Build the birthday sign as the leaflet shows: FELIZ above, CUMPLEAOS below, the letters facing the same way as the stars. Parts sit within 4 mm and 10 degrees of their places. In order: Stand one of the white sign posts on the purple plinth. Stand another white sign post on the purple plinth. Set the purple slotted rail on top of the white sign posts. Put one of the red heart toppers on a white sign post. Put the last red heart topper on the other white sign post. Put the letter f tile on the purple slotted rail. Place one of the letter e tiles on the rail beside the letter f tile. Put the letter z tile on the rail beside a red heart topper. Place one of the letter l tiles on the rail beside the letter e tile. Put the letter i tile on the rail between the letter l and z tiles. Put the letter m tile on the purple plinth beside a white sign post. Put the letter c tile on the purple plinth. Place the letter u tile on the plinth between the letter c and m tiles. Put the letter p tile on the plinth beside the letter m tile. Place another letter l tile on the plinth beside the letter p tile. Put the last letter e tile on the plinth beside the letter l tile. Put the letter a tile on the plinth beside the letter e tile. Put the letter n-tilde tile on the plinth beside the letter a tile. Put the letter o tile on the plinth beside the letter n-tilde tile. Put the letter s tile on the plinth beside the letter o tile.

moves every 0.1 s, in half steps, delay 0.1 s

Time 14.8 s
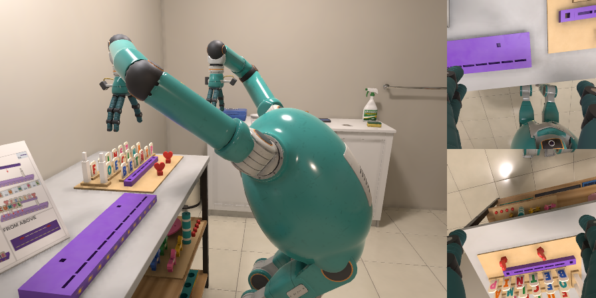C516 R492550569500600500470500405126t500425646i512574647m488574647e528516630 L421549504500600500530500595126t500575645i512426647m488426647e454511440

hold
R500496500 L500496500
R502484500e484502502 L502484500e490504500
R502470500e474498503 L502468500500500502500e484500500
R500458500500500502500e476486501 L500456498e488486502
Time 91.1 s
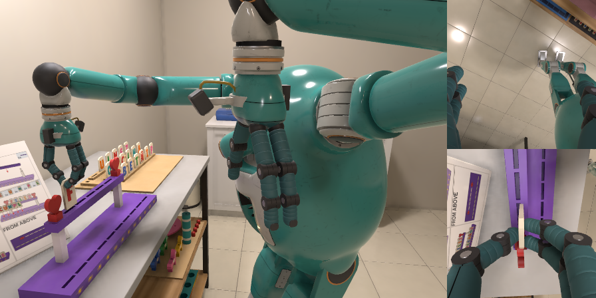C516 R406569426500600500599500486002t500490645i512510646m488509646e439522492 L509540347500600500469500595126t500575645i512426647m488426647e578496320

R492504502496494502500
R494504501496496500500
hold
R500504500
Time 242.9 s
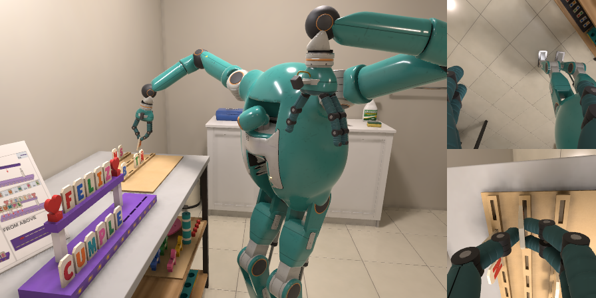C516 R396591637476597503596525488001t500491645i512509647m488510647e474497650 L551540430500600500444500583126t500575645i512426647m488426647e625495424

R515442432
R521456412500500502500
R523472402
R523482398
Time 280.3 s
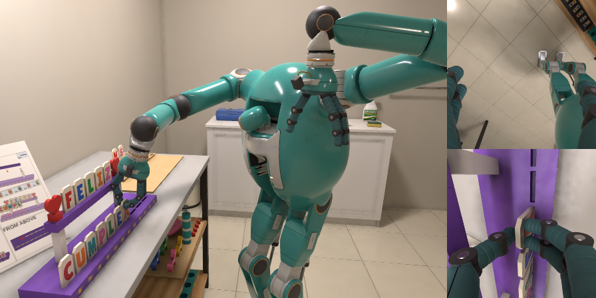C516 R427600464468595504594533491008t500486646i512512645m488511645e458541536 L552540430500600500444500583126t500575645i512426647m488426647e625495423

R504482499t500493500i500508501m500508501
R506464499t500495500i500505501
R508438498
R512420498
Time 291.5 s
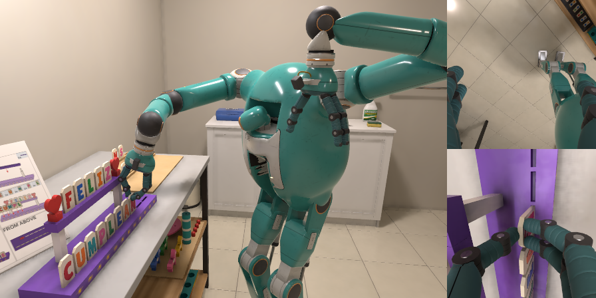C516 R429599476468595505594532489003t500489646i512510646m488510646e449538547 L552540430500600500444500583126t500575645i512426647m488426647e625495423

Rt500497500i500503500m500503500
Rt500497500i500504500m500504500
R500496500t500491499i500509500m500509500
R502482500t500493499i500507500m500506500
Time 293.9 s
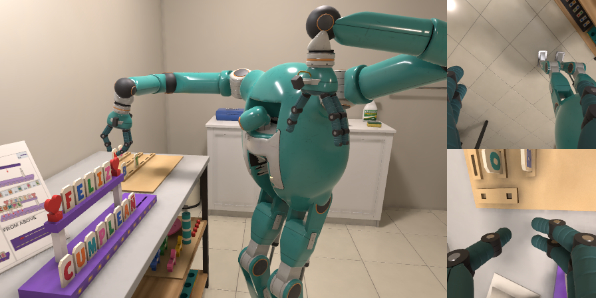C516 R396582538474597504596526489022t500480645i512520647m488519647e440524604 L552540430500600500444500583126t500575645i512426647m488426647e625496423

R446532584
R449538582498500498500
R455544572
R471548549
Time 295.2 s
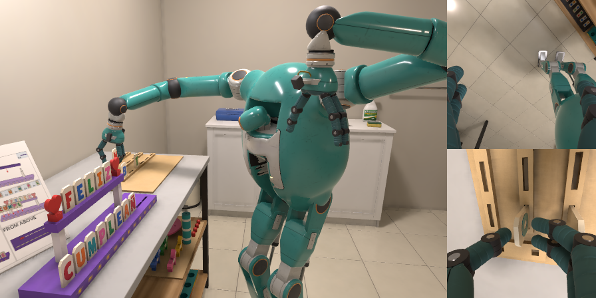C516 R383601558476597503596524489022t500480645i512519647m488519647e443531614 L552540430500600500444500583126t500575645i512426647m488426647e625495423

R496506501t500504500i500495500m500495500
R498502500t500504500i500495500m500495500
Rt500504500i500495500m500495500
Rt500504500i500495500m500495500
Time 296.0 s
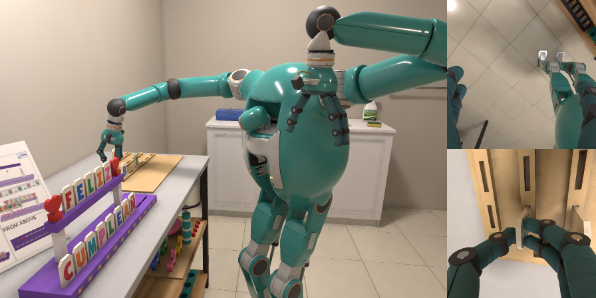C516 R382602558476597503596524488004t500488646i512509647m488508648e442531613 L552540430500600500444500583126t500575645i512426647m488426647e625495423

R508486498t500507497i500495498m500495497
R510484498t500509496i500494497m500493496
R512482500
R514476499i500493497
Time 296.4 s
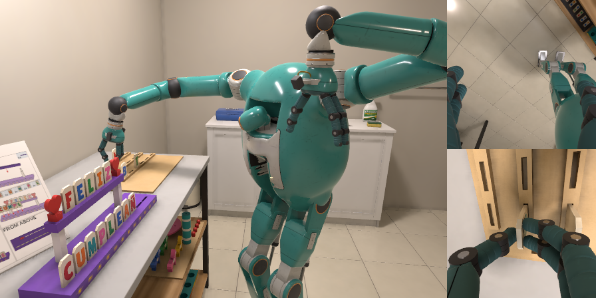C516 R384599558476597503596524488002t500489645i512509647m488508646e443530615 L552540430500600500444500583126t500575645i512426647m488426647e625495423

R513472493
R513470485
R525474462
R541480441500500502500
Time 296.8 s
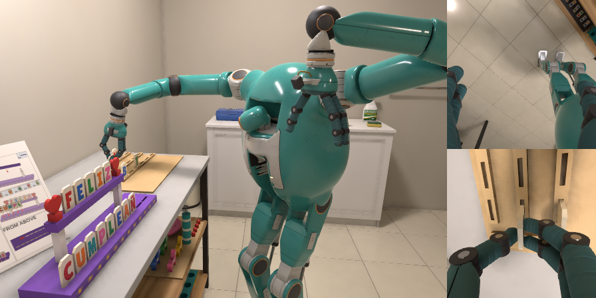C516 R387593556476597503596524488002t500489645i512509646m488508646e443527615 L552540430500600500444500583126t500575645i512426647m488426647e625495423

R554486422
R559490417503500504500
R562492414e487504444
R562494414500502502500e488504439
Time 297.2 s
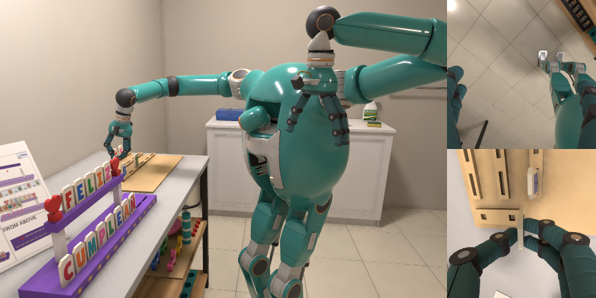C516 R399590539474596504596527488002t500489645i512509646m488508646e440529605 L552540430500600500444500583126t500575645i512426647m488426647e625495423

R562492412
R562496414500500502500
R560494414501500504500
R560494414501500504500
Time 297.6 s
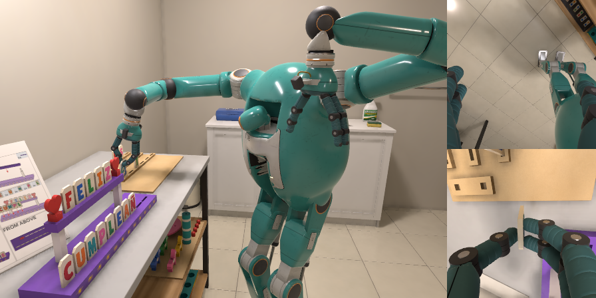C516 R412589520472596504595528488002t500489645i512509646m488508646e438531590 L552540430500600500444500583126t500575645i512426647m488426647e625495423

R562492412
R560494414500500502500
R560498414501500504500
R559504417
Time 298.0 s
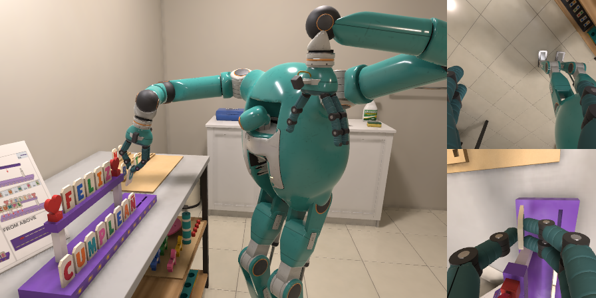C516 R425587501470595505594531488002t500490645i512509646m488508646e440532571 L552540430500600500444500583126t500575645i512426647m488426647e625495423

R549518429498500502500
R532534449498500502500
R513540473
R500536492
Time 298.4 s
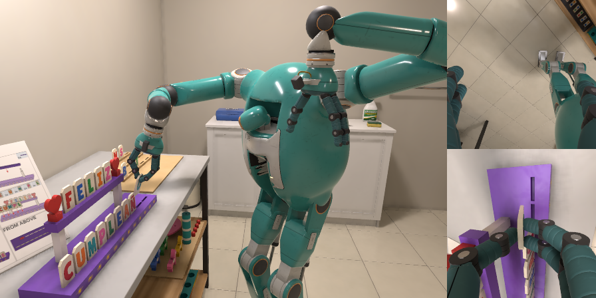C516 R434592488468595505594532488002t500490645i512509646m488508646e444536559 L552540430500600500444500583126t500575645i512426647m488426647e625495423

R496522501
hold
hold
R502504500500498500500
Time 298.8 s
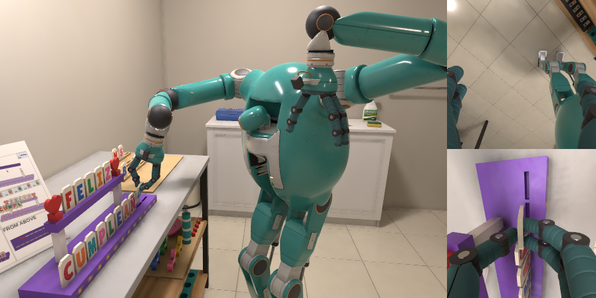C516 R434596487468595504594532488002t500490645i512509646m488508646e444538559 L552540430500600500444500583126t500575645i512426647m488426647e625495423

R504508501
R506510501502498500500
R506508499
R506506499
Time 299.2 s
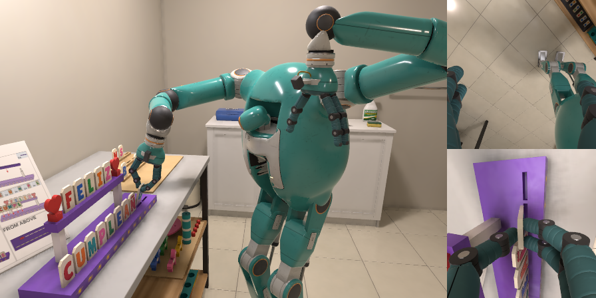C516 R435598487468595505594532489002t500490645i512509646m488508646e444539559 L552540430500600500444500583126t500575645i512426647m488426647e625495423

R506504499
R506506499
R502506500
R492504502
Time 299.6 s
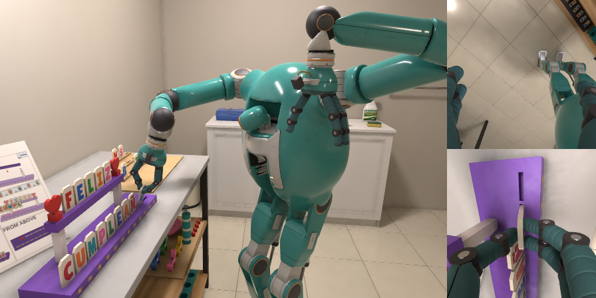C516 R436599487468595505594532489002t500490645i512509646m488508646e444539558 L552540430500600500444500583126t500575645i512426647m488426647e625495423

R482502504
R480502504
R482504504
R486508501
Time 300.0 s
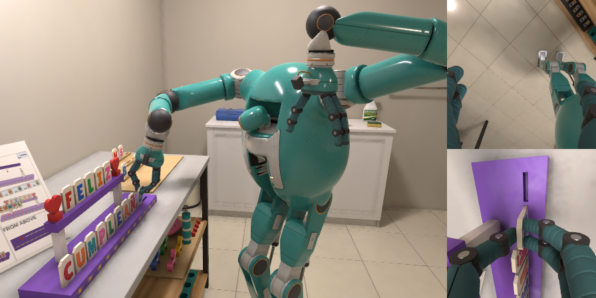C516 R433600488468595505594532489002t500489645i512509646m488508646e444539559 L552540430500600500444500583126t500575645i512426647m488426647e625495423

R490510500
R496508501
Rm500495499
hold
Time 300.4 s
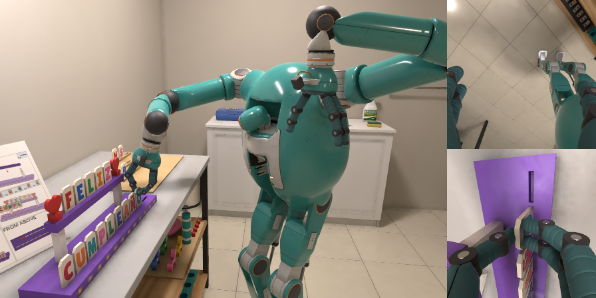C516 R431601488468595504594532489002t500488645i512508646m488508646e444540559 L552540430500600500444500583126t500575645i512426647m488426647e625495423

hold
Rt500504498i500497499m500497499
R498500500t500501500i500499500m500500499
Rt500499500i500502500m500502500
Rt500498500i500503500m500503500
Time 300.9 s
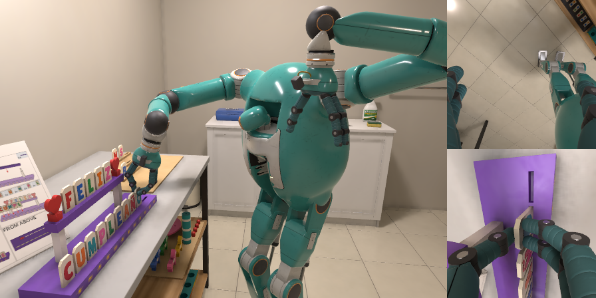C516 R431601488468595505594532489005t500487646i512509646m488509646e444540559 L552540430500600500444500583126t500575645i512426647m488426647e625495423

R500500500t500497500i500504500m500504500
R500496500t500492500i500509500m500509500
R504480499t500494499m500509500
R504462501t500496499i500506500
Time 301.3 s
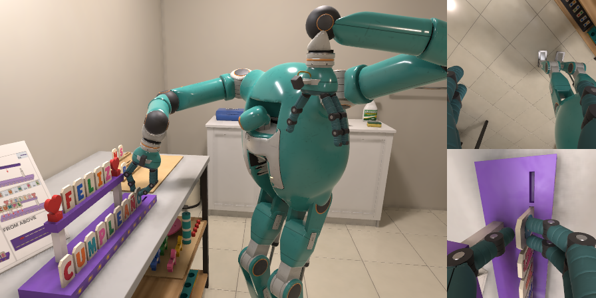C516 R431599488468595505594532489019t500480646i512516646m488516646e444539559 L552540430500600500444500583126t500575645i512426647m488426647e625495423

R501446516t500499500e487466517
R493440538i500502500
R479452566500500498500
R463474589
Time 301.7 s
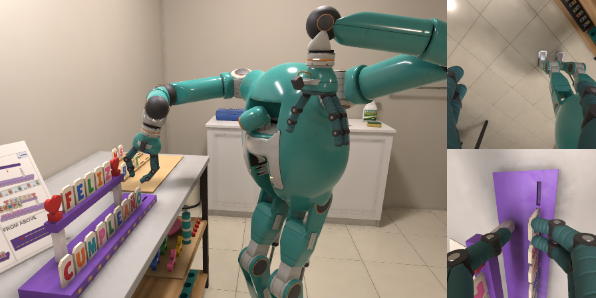C516 R430588496468595504594532489023t500479645i512519646m488519646e440532568 L552540430500600500444500583126t500575645i512426647m488426647e625495423

R457492601
R455500601500500498500
R455502599
R455502601500500498500
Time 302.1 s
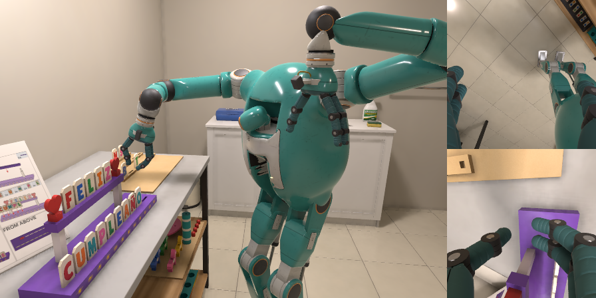C516 R420587517469595504594531489023t500479645i512520646m488519646e438530590 L552540430500600500444500583126t500575645i512426647m488426647e625496423

R457502601
R457504599502502498500
R457504599
R455502599500500498500
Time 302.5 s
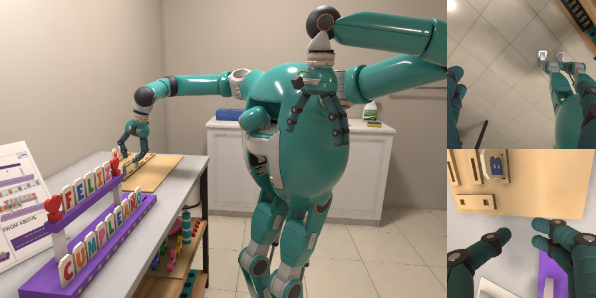C516 R410588539471596504595530488023t500479645i512520646m488519646e441527610 L552540430500600500444500583126t500575645i512426647m488426647e625495423

R457502601
R455502601500500498500e531468571
R457502599
R457502601500500498500
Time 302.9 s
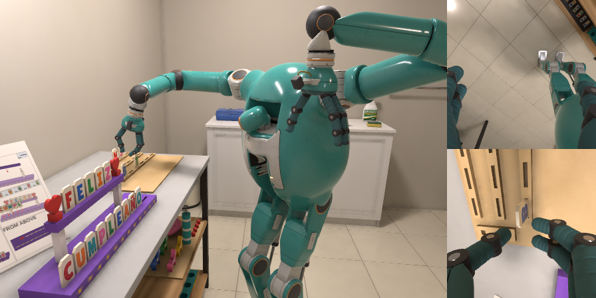C516 R401588561472596504595528489023t500479645i512520646m488519646e448521626 L552540430500600500444500583126t500575645i512426647m488426647e625496423

R455502601500500498500
R457502599500500498500
R457502599500500498500
R457502601
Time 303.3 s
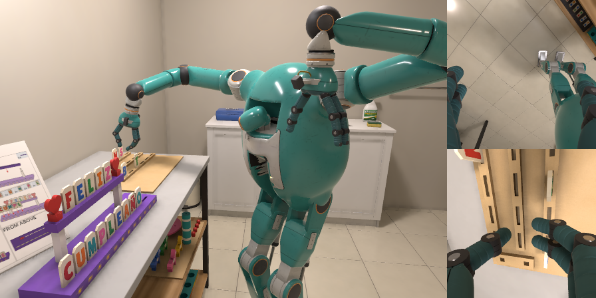C516 R391589583474596503596527488023t500479645i512520646m488519646e455516636 L552540430500600500444500583126t500575645i512426647m488426647e625496423

R457502599500500498500
R457502599
R457504599500500498500
R457504599
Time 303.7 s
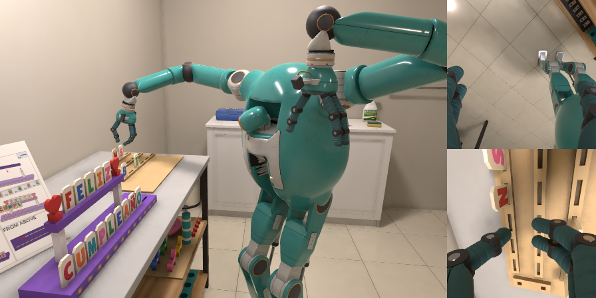C516 R382589604475597503596525488023t500479645i512520646m488519646e458514640 L552540430500600500444500583126t500575645i512426647m488426647e625496423

R458510596
R463520587500500500500
R475534560
R486544531
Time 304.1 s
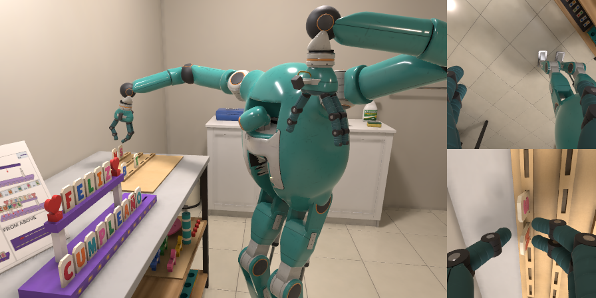C516 R374594622476597503596524488023t500479645i512520646m488519646e458517640 L552540430500600500444500583126t500575645i512426647m488426647e625496423

R494544511502500500500e490518490
R498536502
R500518500
R502510500
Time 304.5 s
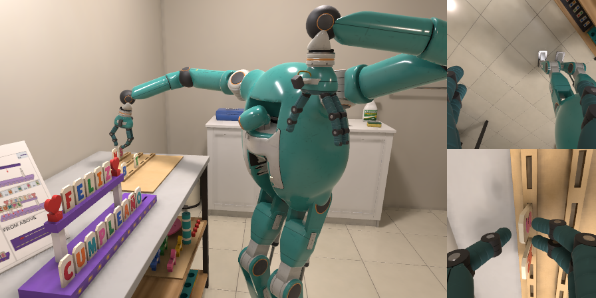C516 R373601624476597503596524488023t500479645i512520646m488519646e456521638 L552540430500600500444500583126t500575645i512426647m488426647e625495423

R500500500
hold
R500500500t500504500i500497500m500497500
R500504500t500505500i500496500m500496500
R500508502t500505500i500496500
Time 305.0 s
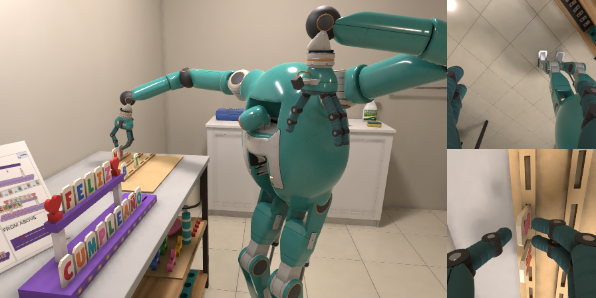C516 R373601624476597503596524488018t500482646i512518646m488518646e456521639 L552540430500600500444500583126t500575645i512426647m488426647e625495423

Rt500505500i500496500m500496500
R500502500t500505500i500496500m500496500
Rt500505500i500496500m500496500
Rt500505500i500496500m500496500
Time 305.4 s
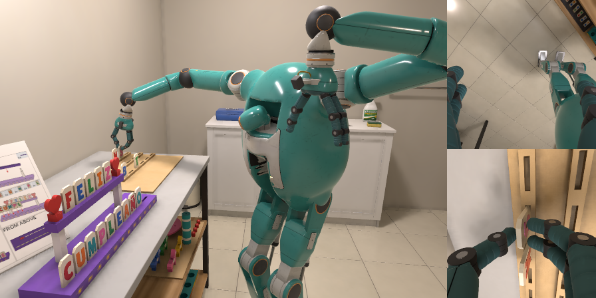C516 R373602624476597503596524488008t500488646i512513646m488513646e456521638 L552540430500600500444500583126t500575645i512426647m488426647e625495423

Rt500505500i500496500m500496500
Rt500503500i500496500m500496500
R500496500t500502499i500499500m500499500
R504492499t500505497i500497498m500497498
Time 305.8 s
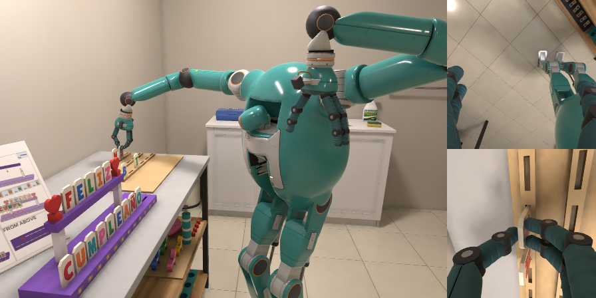C516 R374602624476597503596524488004t500490646i512511647m488511647e456521638 L552540430500600500444500583126t500575645i512426647m488426647e625495423

R508486498t500509495i500495497m500495497
R510484500i500494497m500494497
R512480500
R514476497t500507497
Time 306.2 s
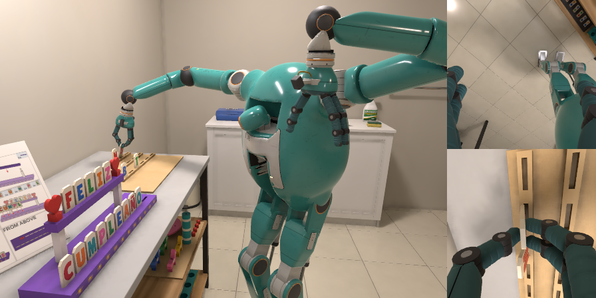C516 R376598624476597503596524488002t500492645i512511646m488511646e458518640 L552540430500600500444500583126t500575645i512426647m488426647e625495423

R508468498
R504462497
R506444491
R512430477498500500500
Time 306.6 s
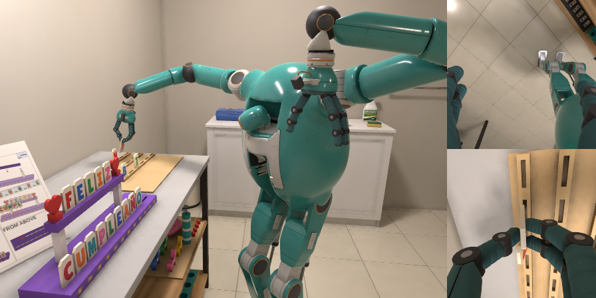C516 R377587622476597503596525488002t500492645i512511646m488511646e460513642 L552540430500600500444500583126t500575645i512426647m488426647e625495423

R521430455
R533446432500500502500
R540468416
R543486412
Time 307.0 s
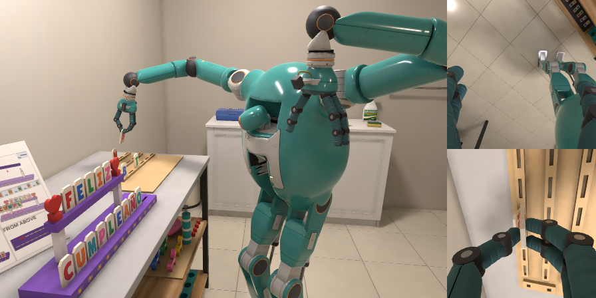C516 R385578607474597503596526488002t500492645i512511646m488511646e463508643 L552540430500600500444500583126t500575645i512426647m488426647e625495423

R544498407500500500500
R544502407500500502500
R544504407
R544504407
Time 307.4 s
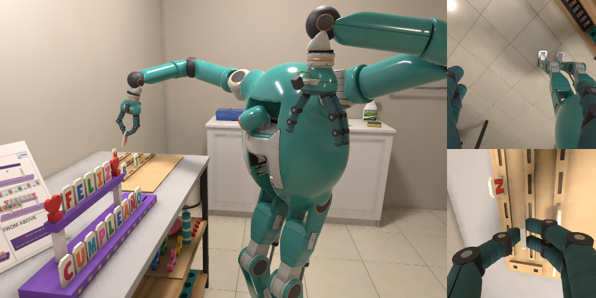C516 R394578589473596504596527488002t500492645i512511646m488511646e460510641 L552540430500600500444500583126t500575645i512426647m488426647e625495423

R544504407500502502500e472514471
R546506407
R546504405
R544504407498500500500
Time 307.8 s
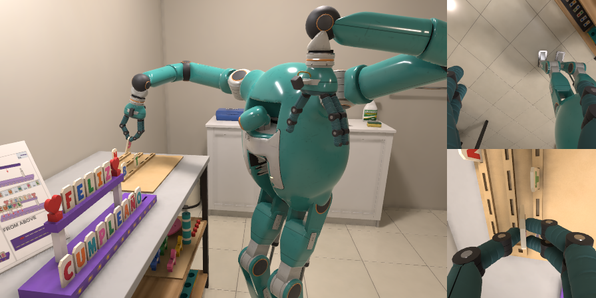C516 R404579569472596504595528488002t500492645i512511646m488511646e453514633 L552540430500600500444500583126t500575645i512426647m488426647e625495423

R544504407
R544504407500500502500
R544504407
R546504407500500502500t500506498i500493498m500493498
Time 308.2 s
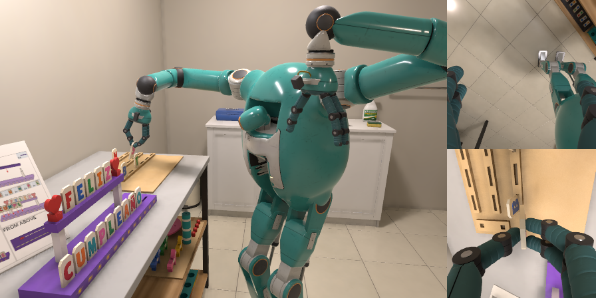C516 R413579549471596504595529487002t500492645i512511646m488511646e445521620 L552540430500600500444500583126t500575645i512426647m488426647e625495423

R546504407
R546504407
R546504405500500502500
R546504405
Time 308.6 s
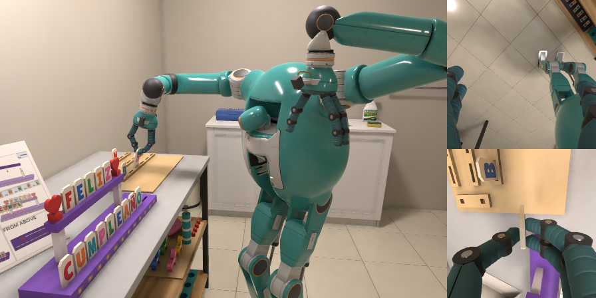C516 R423580528470595504594530488002t500492645i512511646m488511646e439527600 L552540430500600500444500583126t500575645i512426647m488426647e625495423

R544504407500500502500
R545506409
R543518410498500502500
R538532415
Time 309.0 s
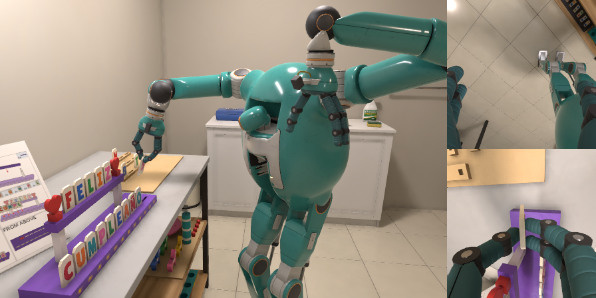C516 R433582508469595504594532487002t500492645i512510646m488511646e438531579 L552540430500600500444500583126t500575645i512426647m488426647e625495423

R524548438500500502500
R509560463
R499556486
R497540496e502512500
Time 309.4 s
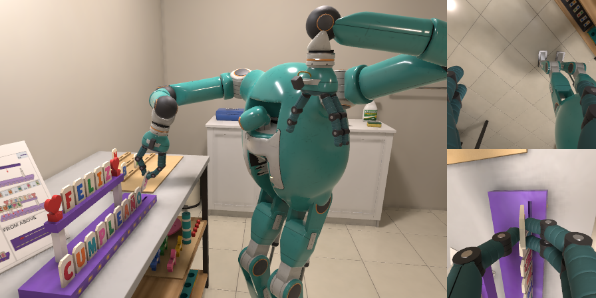C516 R436594499468595505594533487002t500492645i512511646m488511646e441537569 L552540430500600500444500583126t500575645i512426647m488426647e625495423

R498520502
hold
hold
hold
R500506500
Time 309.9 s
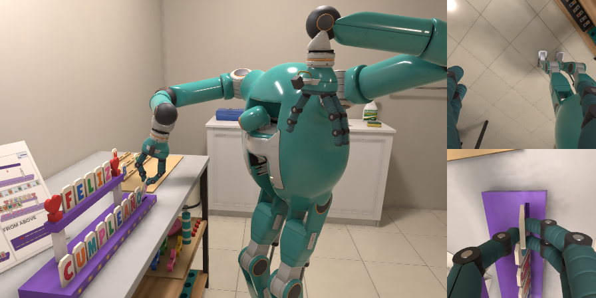C516 R436596499468595504594533487002t500492645i512511646m488511646e441537570 L552540430500600500444500583126t500575645i512426647m488426647e625495423

R502510500498500500500
R506508499
R506506499
R506506499
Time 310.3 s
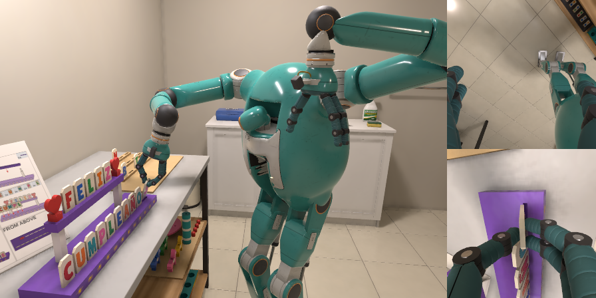C516 R437598499468595504594533487002t500492645i512511646m488511646e441539570 L552540430500600500444500583126t500575645i512426647m488426647e625495423

R506506499
R506506499
R502506500
R490504502
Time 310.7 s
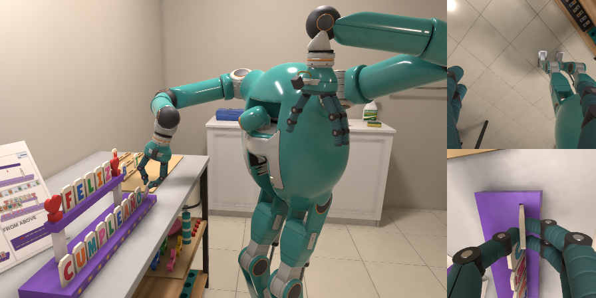C516 R438599499468595504594533487002t500492645i512511646m488511646e441539570 L552540430500600500444500583126t500575645i512426647m488426647e625495423

R480502504
R478502504
R482504502
R486508501
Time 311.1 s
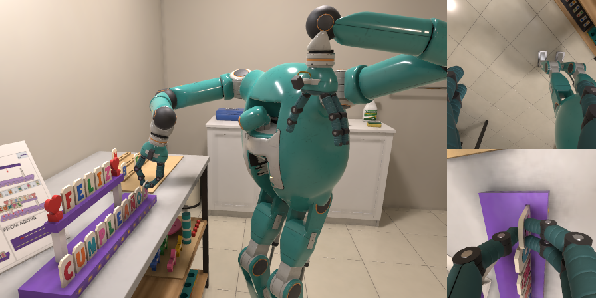C516 R434600499468595503594532487002t500491646i512510646m488510646e441539571 L552540430500600500444500583126t500575645i512426647m488426647e625495423

R490510502
R494508501
hold
hold
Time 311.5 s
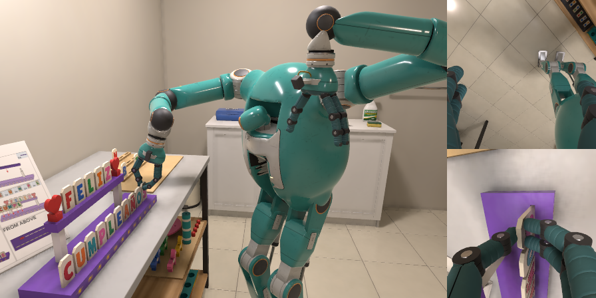C516 R432601499468595503594532487002t500490646i512510646m488510646e441540571 L552540430500600500444500583126t500575645i512426647m488426647e625495423

Rt500506497i500496498m500496498
R498502500t500502499i500499499m500499499
Rt500499500i500501500m500501500
R500500500t500498500i500502501m500502501
R500500500t500497500i500504501m500504501
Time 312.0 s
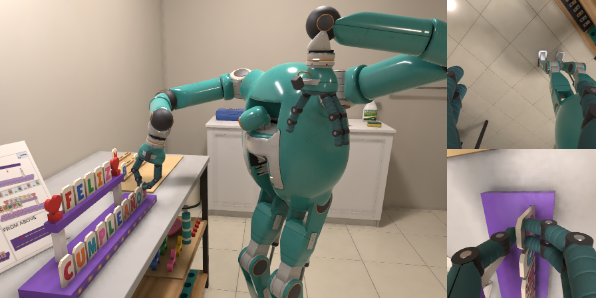C516 R432601499468595503594532487005t500489646i512511646m488511646e441540571 L552540430500600500444500583126t500575645i512426647m488426647e625495423

R500496500t500496499i500505500m500505500
R502480500t500488499i500512500m500512500
R506460501i500509500m500509500
R514438507
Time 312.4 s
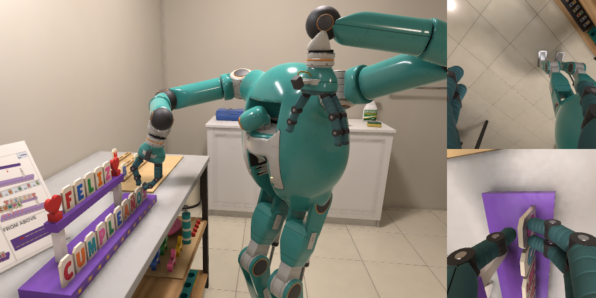C516 R432598499468595503594533487021t500481645i512519646m488519646e440538571 L552540430500600500444500583126t500575645i512426647m488426647e625495423

R519422514
R521414522
R520420527e491436518
R515438523e493438518
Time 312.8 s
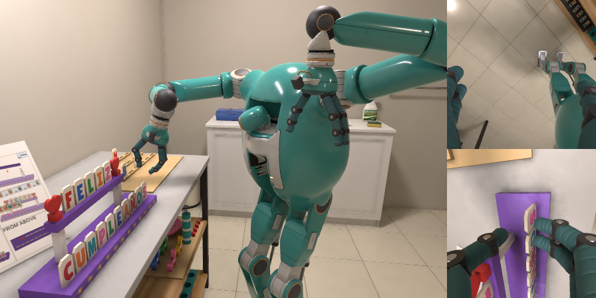C516 R437581503467594503594533487030t500476645i512522646m488522646e438527575 L552540430500600500444500583126t500575645i512426647m488426647e625495423

R511458516e498454513
R506480509e499476506
hold
R500502500
